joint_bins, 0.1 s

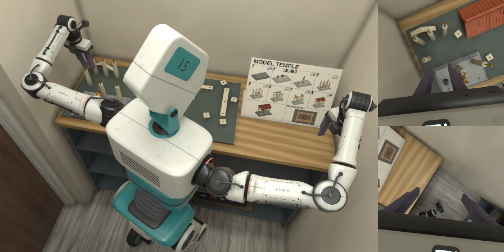R joints 124 70 -100 84 -85 111 -127, 442 -492 1119, 7 -6 -100, -64 -76 0, 128. L joints 70 111 -55 91 99 -97 -6, 274 646 1057, 16 2 -99, 19 -98 1, 41. Torso joints 360. Base. Camera -369 -391 2030, 51 34 -79, 57 -82 2

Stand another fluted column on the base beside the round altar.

128 128 128 128 128 128 128 255 125 123 126 114 124 134 130 83 128 128 128 128
